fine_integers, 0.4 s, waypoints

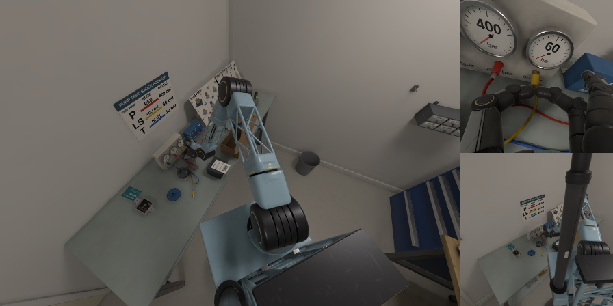R 814 214 52, 72 45 -53, 64 -72 26, 0, tips 0 -16 160, 30 94 176, 0 7 161, -30 95 176. Base. Camera 8 176 986, 56 -23 -80, -38 -93 0
81387,21436,5230,-24000,-11148,-14567,0,0,-1593,15961,3034,9443,17644,0,732,16125,-3034,9466,17635,0,0,0

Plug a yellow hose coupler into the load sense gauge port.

82059,22026,5230,-23688,-10987,-14968,0,0,404,14557,3034,9481,17586,0,-2161,13825,-3034,9433,17666,-4,0,0
